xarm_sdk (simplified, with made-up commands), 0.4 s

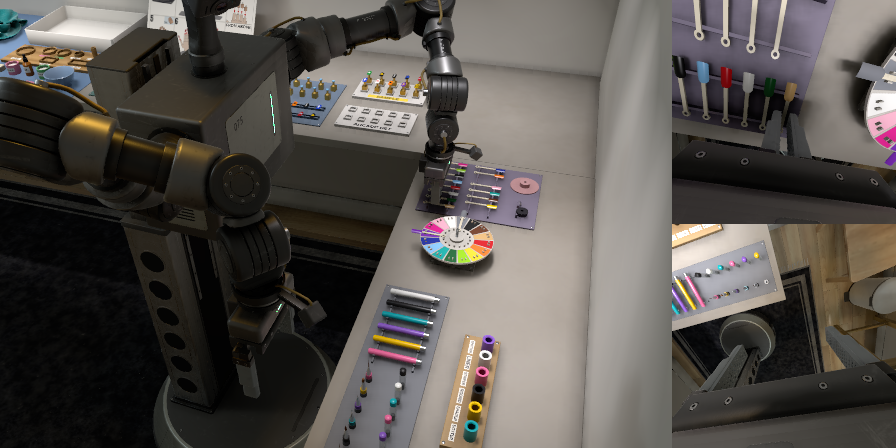R 369 -462 285, 0 0 -100, 0 -100 0, 110. L 441 311 30, 0 0 -100, 3 -100 0, 10. Base. Camera 692 -995 1023, -29 72 -63, 94 34 -3
right.set_servo_cartesian([368.7, -461.7, 284.5, -180.0, 0.0, 0.0])
right.set_gripper_position(850)
left.set_servo_cartesian([440.9, 310.7, 29.5, 179.9, 0.1, 1.6])
left.set_gripper_position(78)
base.move(0.0, 0.0, 0.0)

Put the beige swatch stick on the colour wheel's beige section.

right.set_servo_cartesian([368.7, -461.4, 284.5, -180.0, 0.0, 0.0])
left.set_servo_cartesian([440.8, 310.8, 18.8, 179.9, 0.1, 2.1])
